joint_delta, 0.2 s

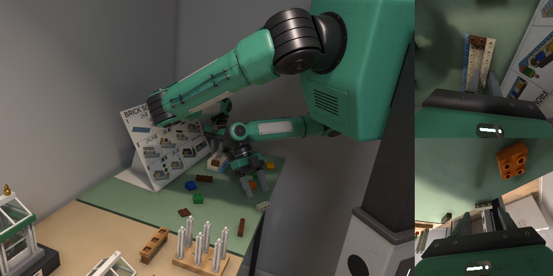R joints 40 -8 -88 75 76 -101 -110, 252 157 49, -60 -19 -78, 29 -96 1, 66. L joints 49 33 -75 89 57 -80 9, 567 173 46, 0 -1 -100, 70 71 -1, 22. Torso joints 791. Base. Camera -521 694 608, 85 -37 -38, -37 -93 7

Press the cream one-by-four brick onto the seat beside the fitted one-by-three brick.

R500501500501500500501500 L500500500501500499501508 B500500500
